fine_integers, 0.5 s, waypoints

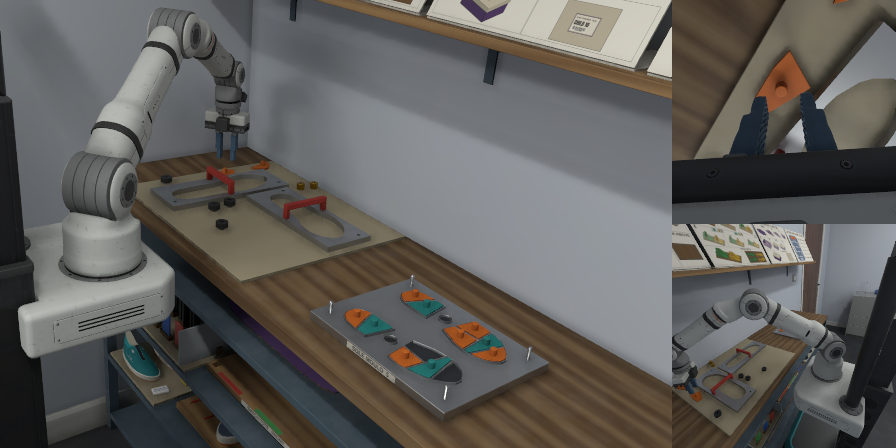R 582 415 68, -1 0 -100, 62 -78 0, 28. Base. Camera -442 -1271 763, 59 69 -41, 78 -62 9
58211,41539,6761,29627,10393,-100,2759,0,0,0

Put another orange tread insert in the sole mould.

58064,41726,2925,29713,10303,-51,2759,4,0,2
